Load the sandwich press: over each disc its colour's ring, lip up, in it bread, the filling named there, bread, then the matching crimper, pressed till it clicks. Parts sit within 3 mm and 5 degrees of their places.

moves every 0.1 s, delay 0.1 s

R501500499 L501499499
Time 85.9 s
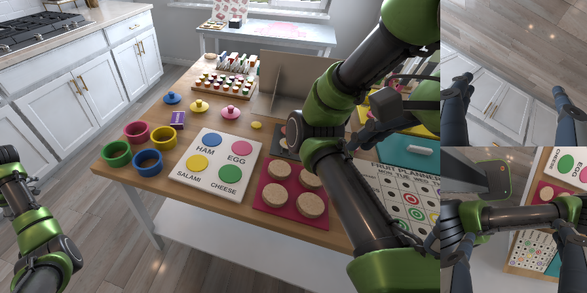C545 R551552288500600500495500600126t500425646i512574647m488574647e550575338 L320662347464588532498533406126t500575645i512426647m488426647e397634286

R501499499 L501497499
R501495499e500497500 L501494499e500495501
R501490499e500492500 L500489499e500490501
R502485498e501487500 L500484499e500484501
R502481498e500483500 L501480499e500480501
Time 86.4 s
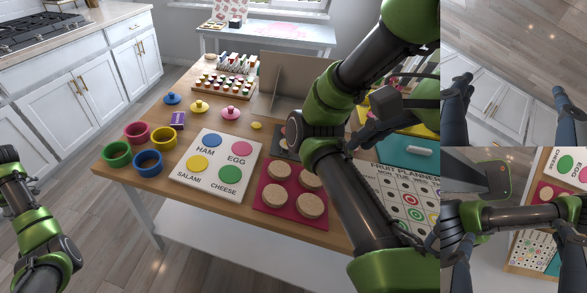C545 R551552288500600500496500600126t500425646i512574647m488574647e550575338 L320662347464588531498533406126t500575645i512426647m488426647e397634286

R502477498e500478500 L501475499e500476501
R501472499e500474500 L501471500e500474502
R501471499e500473500 L501469500e499473502
R501472499e500473500 L501470499e499474502
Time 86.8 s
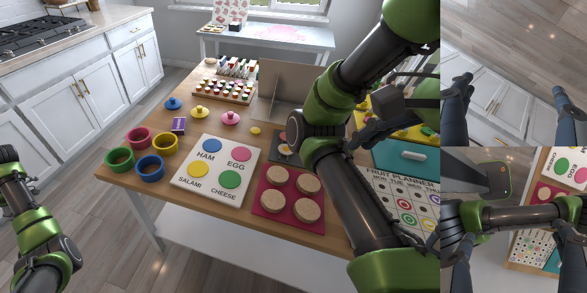C545 R551552288500600500496500600126t500425646i512574647m488574647e550575338 L320662347464588532498533406126t500575645i512426647m488426647e397634286

R501474499e500476500 L501473499e500475501
R501475499e500477500 L501474499e500475501
R501475499e500477500 L501474499e500475501
R501476498e500478500 L501475499e500475501
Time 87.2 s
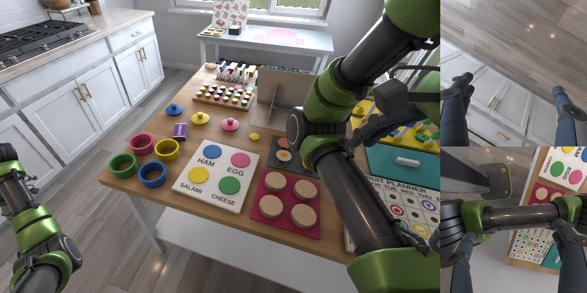C545 R551550288500600500496500600126t500425646i512574647m488574647e550573338 L320660347464588532498533406126t500575645i512426647m488426647e396633286

R502476498e500478500 L501475499e500475501
R502477499e500478500 L501476499e500475500
R502475499e500477500 L501474499e500475501
R501476499e500478500 L501475499e500475501
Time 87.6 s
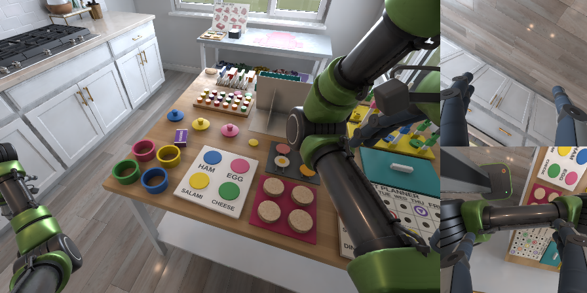C545 R551550287500600500496500600126t500425646i512574647m488574647e550573338 L320660347464588532498533406126t500575645i512426647m488426647e397633286

R501476498e500478500 L501475499e500475501
R501477498e500479500 L501476499e500475500
R501476499e500478500 L501475499e500475501
R501476499e500478500 L501475499e500475501
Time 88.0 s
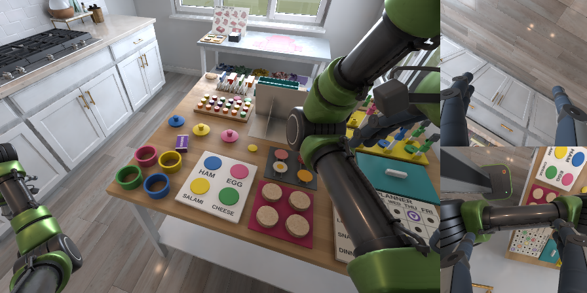C545 R551551287500600500496500600126t500425646i512574647m488574647e550574338 L320661347464588532498533406126t500575645i512426647m488426647e397634286

R502475499e500477500 L501474499e500475501
R502475499e500477500 L501473499e500475501
R502476498e500478500 L501475499e500475501
R501477498e500479500 L501475499e500475501
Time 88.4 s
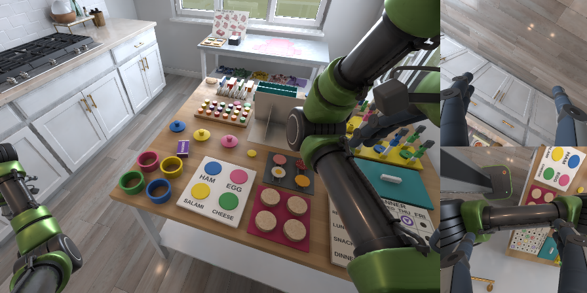C545 R551550288500600500496500600126t500425646i512574647m488574647e550573338 L320660347464588532498533406126t500575645i512426647m488426647e397634286

R501476498e500478500 L501475499e500475501
R501476499e500478500 L501475499e500475501
R502476499e500478500 L501475499e500475501
R502476499e500478500 L501475499e500475501
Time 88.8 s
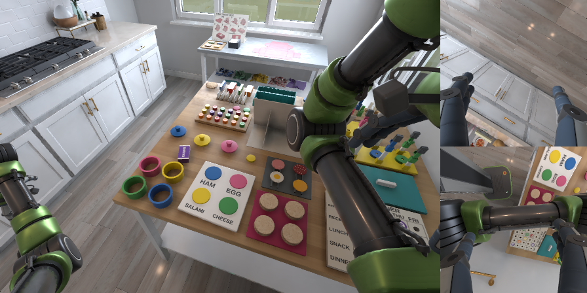C545 R551551287500600500496500600126t500425646i512574647m488574647e550574338 L320661347464588532498533406126t500575645i512426647m488426647e397634286

R502476499e500477500 L501474499e500475501
R501476498e500478500 L501474499e500475501
R501478498e500480500 L501476499e500476501
R501482498e500484499 L501481499e501477500
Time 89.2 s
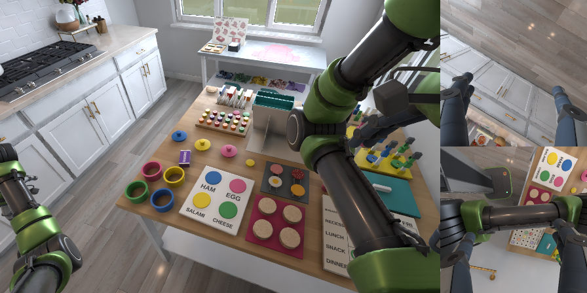C545 R551551288500600500496500600126t500425646i512574647m488574647e550574338 L320661347464588532498533406126t500575645i512426647m488426647e397634286

R502487499e500489499 L501486499e501482500
R502492499 L502491499e501488500
hold
hold
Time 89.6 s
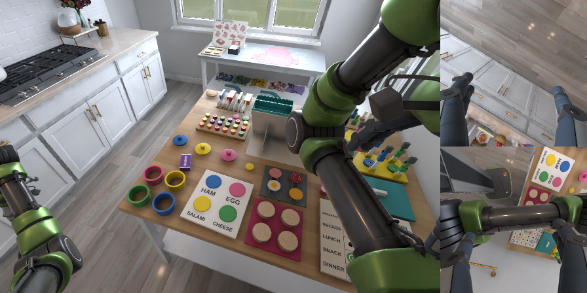C545 R551552288500600500496500600126t500425646i512574647m488574647e550576338 L320662347464588531498533406126t500575645i512426647m488426647e397634286

hold
R495500499498502502500t500504500i500496500m500496500 L503498503503497501500t500496500i500504500m500504500
R489502500495505505500t500512500i500488500m500488500 L505499507506494502500t500488500i500512500m500512500
R480504501491508508500 L509501512510491503500t500490503i500508502m500508502
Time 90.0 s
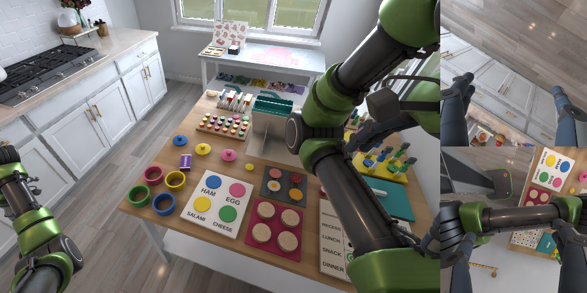C545 R549553288499600499497501600126t500428646i512571647m488571647e550576338 L321663348463587532500535406126t500573646i512429647m488429647e397634286

R474505503489511511500t500511499i500490499m500490499 L513501516513488504500t500499500i500501500m500501500
R470505506488512512500t500511499i500490499m500490499 L516502518515486503500t500498500i500501500m500501500
R469505508487514513500t500511500i500489500m500489500 L517501517516484502500t500483502i500514502m500514502
R469505511487514512500t500506501i500496501m500496501 L517501514515484501500t500500499i500501499m500501499
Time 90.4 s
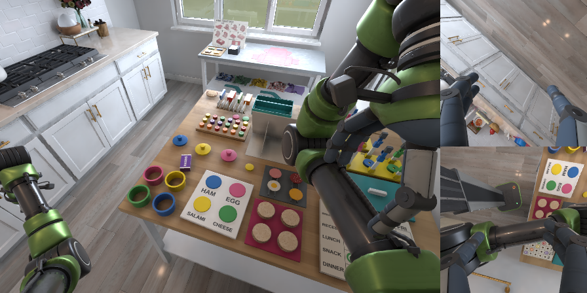C545 R539555289485598486509515598096t500443645i512556646m488556646e549584336 L325663354453579539512550414113t500565647i512435648m488435648e401637285

R468505513488515512500t500520500i500485501m500485501 L517501513515484501500t500500499i500500499m500500499
R468505515489515511500t500504500i500497500m500497500 L518501512515484500500t500485500i500511501m500511501
R469506517489516511500t500517498i500486499m500486499 L519501510515484499500t500502499i500499499m500499499
R470508520489517510500t500493499i500504499m500504499 L521501509514484498500t500494500i500506500m500506500
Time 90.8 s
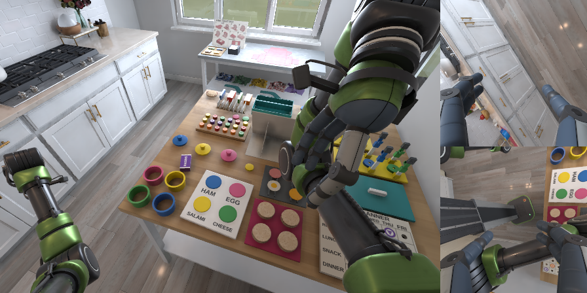C545 R527557294468592476524533591073t500456646i512546647m488546647e549595333 L330664359444571543528565429092t500553648i512444648m488444648e406641283

R471509523489518509500t500492500 L521502507514483497500t500510498i500493498m500493498
R472510526490518509500i500507500m500507500 L522502506513483496500
R473512528490518508500 L523503504513483495500
R474514531491519507500 L524503503512483494500t500503499
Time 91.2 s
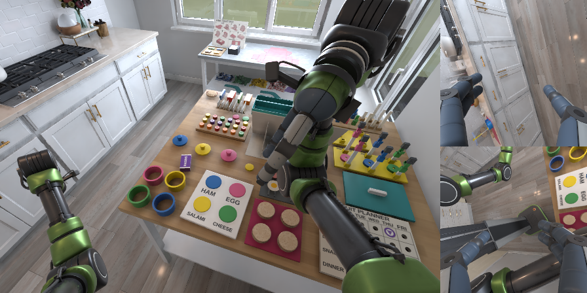C545 R515560303452583472538548579082t500450646i512549647m488549647e549606329 L338665362438566542544574449104t500561646i512439647m488439647e411644281

R475517533491520506500 L525505501512483493500
R477520534492520505500 L525505500511483493500
R480523536492520504500 L526506499511483492500
R482527537492521503500 L527505498510483491500
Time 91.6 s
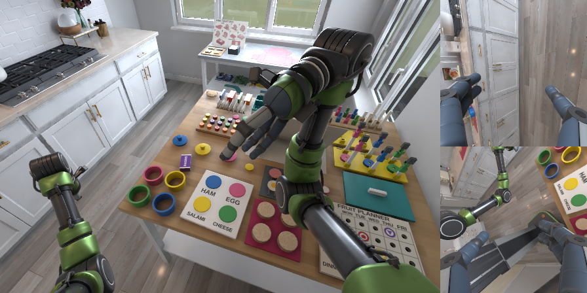C545 R505566316441577476552560561083t500449646i512549647m488549647e549617323 L346667362434565537559576472107t500563645i512438646m488438646e415647278

R484531538492521501500 L528506497510483490500
R487535538493521500500 L530506496509483490500
R490538538494521499500 L531507495508483489500
R493542537494521497500 L531507495508483488500
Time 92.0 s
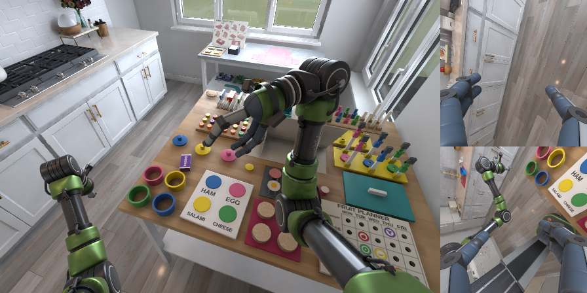C545 R499578331434574484564566540083t500449646i512549647m488549647e549627315 L357670361435569531572570495108t500563645i512438646m488438646e420649275

R496546536494521496500 L532508494507483488500
R499550534494521495500 L533508493506484487500
R502552531494520494500 L535508492505484487500
R506554528495519492500 L536507491505484486500
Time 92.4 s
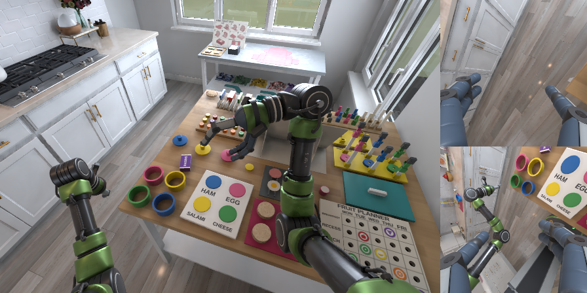C545 R498595345435576495575565516083t500449646i512549647m488549647e549636306 L368673359440577524580557517108t500563645i512438646m488438646e424652272

R508555525495518491500 L536507491504484486500
R511557521496517490500 L537507490503484485500
R513557518496516489500 L538507490503485484500
R516558514496516488500 L540506489502485484500
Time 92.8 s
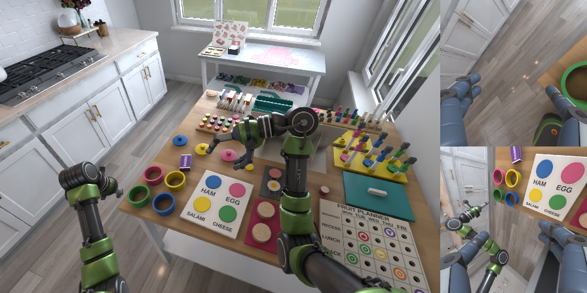C545 R501616354444583503583556494083t500449646i512549647m488549647e549644296 L382676356451586517584541536108t500563645i512438646m488438646e427654268

R518558510496515487500 L541505489501486484500
R521558506496514487500 L541504488500486484500
R522557503496512486500 L541503487499486483500
R524556500496511486500 L543502487499486482500
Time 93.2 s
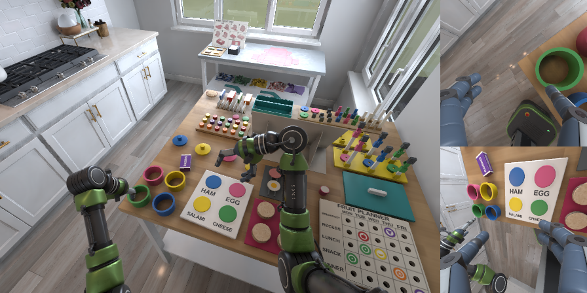C545 R508638358459591507588542476083t500449646i512549647m488549647e549650285 L397679352467594510582524552108t500563645i512438646m488438646e431655264

R525556497496511485500 L543501487498487482500
R528555493495510484500 L543500486497487482500
R529554490495509484500 L542498485496488483500
R530552487496508484500 L536497487497490485500
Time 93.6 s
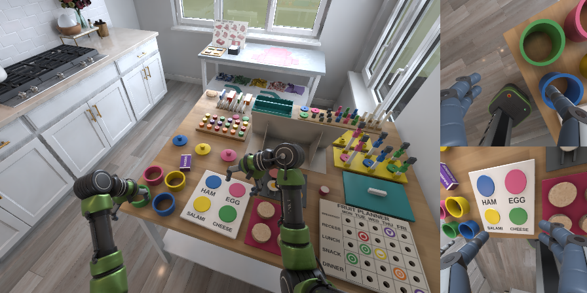C545 R517659357477597505590523462083t500449646i512549647m488549647e550654276 L413679347487599503576508565108t500563645i512438646m488438646e433657260

R530550484496507484500 L527498490497493489500
R527541485497506485500 L516498494498496493500
R521530487497504488500 L507499497499498497500
R512516492
